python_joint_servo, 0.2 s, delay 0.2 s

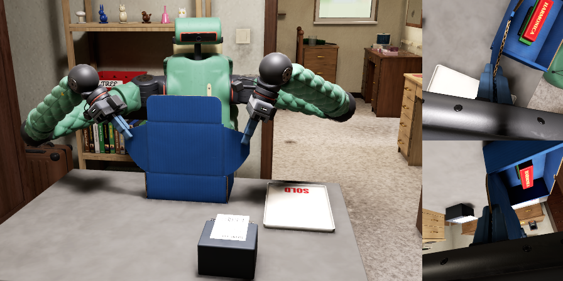R joints 76 46 -50 97 97 -81 -18, 853 -200 195, 26 62 -74, -92 39 0, 2. L joints 92 33 -68 77 -79 96 -41, 916 132 195, 1 -37 -93, -100 -2 0, 2. Torso joints 449. Base. Camera 2054 12 550, -95 2 -30, 3 100 -1
right.servo_j([1.326, 0.803, -0.866, 1.701, 1.691, -1.406, -0.322])
right.gripper.move(0.002)
left.servo_j([1.602, 0.570, -1.187, 1.348, -1.378, 1.675, -0.720])
left.gripper.move(0.002)
torso.move(0.449)
base.move(0.000, 0.000, 0.000)

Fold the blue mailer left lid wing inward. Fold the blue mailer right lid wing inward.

right.servo_j([1.335, 0.842, -0.902, 1.843, 1.481, -1.338, 0.049])
right.gripper.move(0.000)
left.servo_j([1.603, 0.624, -1.201, 1.483, -1.450, 1.587, -0.374])
left.gripper.move(0.000)
